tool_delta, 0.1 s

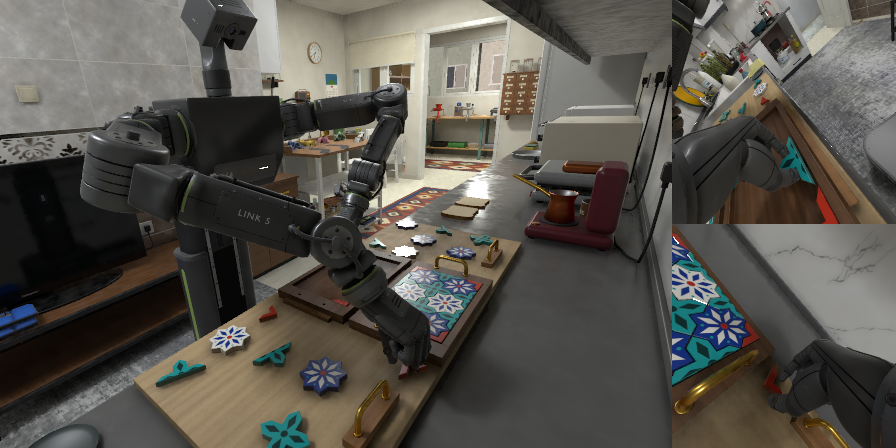R 81 355 392, 0 100 0, 91 0 -42, 10, tips 13 23 105, 13 55 105, 5 36 62, -8 34 55, -18 33 50. L -9 345 732, -1 100 2, 60 0 80, 7, tips 12 -25 105, 13 -54 105, 6 -36 58, -8 -34 52, -18 -33 47. Base. Camera 1294, -2 34 94, 100 5 0

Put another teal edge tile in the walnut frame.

R500500508500500500501t500500500i500500500m500500500r500500500l500500499 L500501508499500500493t500494499i500506499m500500501r500500500l500500500 B500500500
